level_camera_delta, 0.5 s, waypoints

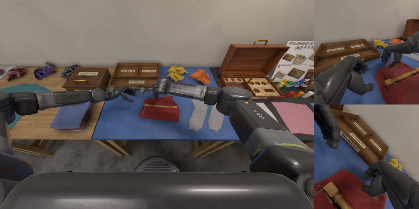R -9 577 481, 0 100 0, -21 0 98, 19, tips 15 30 124, 21 64 125, 4 64 125, -12 64 122, -28 67 109. L -155 540 439, 65 76 -2, -14 10 -99, 39, tips 15 -20 124, 21 -74 125, 4 -74 125, -13 -75 121, -27 -77 109. Base. Head 0 54. Camera 624, 0 82 58, 100 0 0

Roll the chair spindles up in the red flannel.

R499531500500500500501t500499500i500500500m500500501r500500500l500500500 L498503503495493497499t500500500i500499500m500500500r500500500l500500500 B500500500
